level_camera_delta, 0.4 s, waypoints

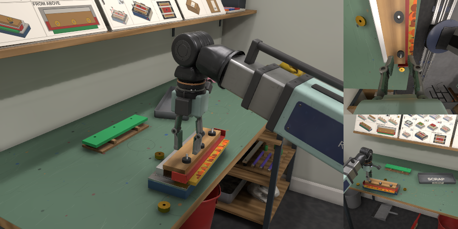R 48 357 727, 0 100 0, 90 1 -44, 35. Base. Camera 469, 1 36 93, 100 -3 0

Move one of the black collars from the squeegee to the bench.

R500528500 B500500500
